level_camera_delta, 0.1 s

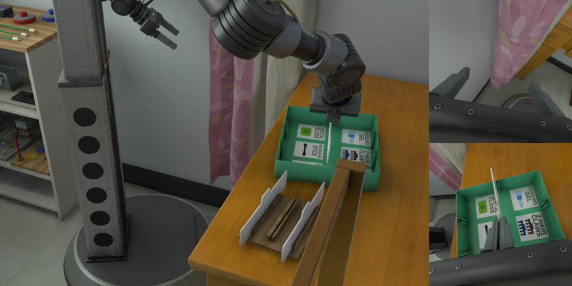R 292 656 1132, 14 76 63, 98 0 -22, 2. L -139 695 1736, 77 64 2, 1 2 -100, 110. Base. Camera 1526, 0 54 84, 100 0 0

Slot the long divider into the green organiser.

R499518500500500500498 L500500500 B500500500
